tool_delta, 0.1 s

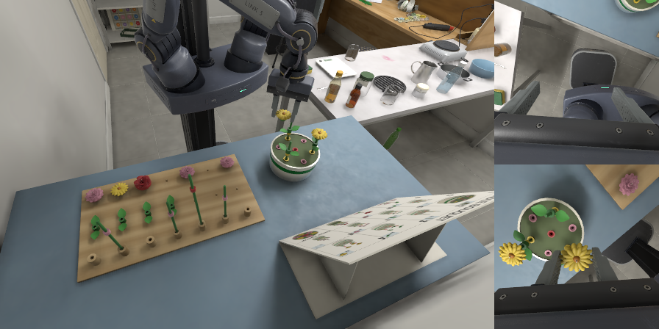R 132 436 562, 0 100 0, -94 0 34, 45. L 193 281 840, 0 100 0, -81 0 -59, 110. Camera 632, 4 76 64, 100 -6 0

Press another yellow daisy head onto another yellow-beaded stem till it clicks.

R486490491500500499490 L500500500
